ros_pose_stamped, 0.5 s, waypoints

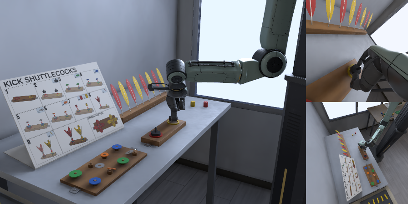R 341 246 877, -5 -7 -100, 82 -57 0, 18, tips 22 30 129, 23 80 131, 8 54 76, -13 52 67. Base. Camera -632 946 1344, 81 -49 -31, -52 -85 1
pose: {position: {x: 0.3410, y: 0.2464, z: 0.8773}, orientation: {x: 0.886, y: 0.461, z: -0.040, w: 0.020}}
gripper: {position: 0.0178}
thumb: {thumb_x: 0.0224, thumb_y: 0.0302, thumb_z: 0.1291}
index: {index_x: 0.0229, index_y: 0.0805, index_z: 0.1305}
middle: {middle_x: 0.0079, middle_y: 0.0536, middle_z: 0.0761}
ring: {ring_x: -0.0134, ring_y: 0.0520, ring_z: 0.0670}
base: {forward: 0.0000, left: 0.0000, turn_left: 0.000}

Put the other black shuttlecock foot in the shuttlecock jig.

pose: {position: {x: 0.3408, y: 0.2463, z: 0.8645}, orientation: {x: 0.886, y: 0.461, z: -0.040, w: 0.020}}
gripper: {position: 0.0027}
thumb: {thumb_x: 0.0224, thumb_y: 0.0382, thumb_z: 0.1251}
index: {index_x: 0.0250, index_y: 0.0716, index_z: 0.1277}
middle: {middle_x: 0.0079, middle_y: 0.0533, middle_z: 0.0768}
ring: {ring_x: -0.0134, ring_y: 0.0520, ring_z: 0.0669}
